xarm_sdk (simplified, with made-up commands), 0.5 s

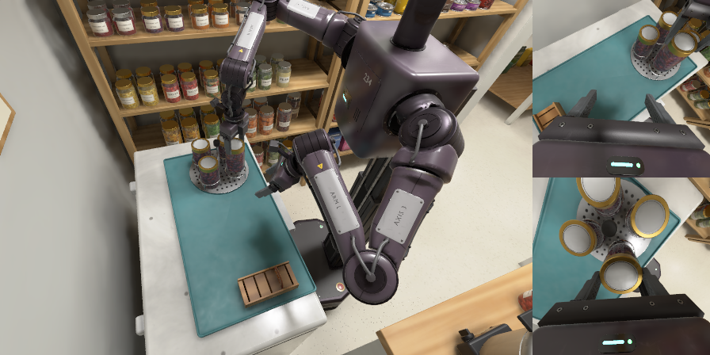R 451 -150 1043, 0 0 -100, -64 -77 0, 72. L 374 69 1086, 52 -27 -81, -47 -89 0, 88. Base. Camera 490 572 1729, -15 -62 -77, -99 15 7
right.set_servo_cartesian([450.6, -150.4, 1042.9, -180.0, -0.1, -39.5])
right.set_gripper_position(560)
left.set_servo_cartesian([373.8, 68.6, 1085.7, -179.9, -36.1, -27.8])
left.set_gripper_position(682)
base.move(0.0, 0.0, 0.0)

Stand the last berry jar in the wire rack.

right.set_servo_cartesian([450.8, -152.7, 1035.5, -180.0, 0.2, -39.5])
right.set_gripper_position(491)
left.set_servo_cartesian([374.0, 67.9, 1085.3, -179.9, -36.0, -27.8])
base.move(0.0, 0.1, 0.0)
